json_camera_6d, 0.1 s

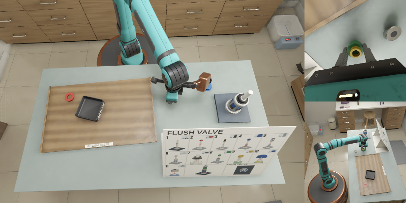R 91 -20 844, 3 36 93, 10 -93 35, 44. Base. Camera 1688, -3 -37 -93
{"arm": {"position": [0.091, -0.020, 0.844], "rotation": [-0.994, -0.085, 0.062, 0.101, -0.930, 0.354], "gripper": 0.044}, "base": [0.000, 0.000, 0.000]}

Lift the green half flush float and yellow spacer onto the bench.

{"arm": {"position": [0.092, -0.016, 0.855], "rotation": [-0.994, -0.085, 0.062, 0.102, -0.929, 0.355], "gripper": 0.034}, "base": [0.000, 0.000, 0.000]}
